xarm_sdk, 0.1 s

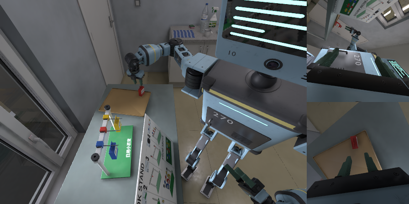R 97 -654 157, -19 -7 -98, -32 95 -1, 39. L 234 85 135, -12 -95 28, 42 21 89, 110. Base. Camera 614 -8 773, -51 -49 -71, -67 74 -3
right.set_servo_cartesian([97.0, -653.8, 157.1, -179.6, -11.9, -161.5])
right.set_gripper_position(301)
left.set_servo_cartesian([233.8, 85.5, 135.4, 72.4, 21.7, -14.1])
left.set_gripper_position(850)
base.move(0.0, 0.0, 0.0)

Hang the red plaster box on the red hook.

right.set_servo_cartesian([77.2, -673.6, 148.4, -179.7, -12.3, -164.2])
left.set_servo_cartesian([233.8, 85.3, 135.1, 72.4, 21.8, -14.1])
base.move(0.1, -0.1, 0.0)
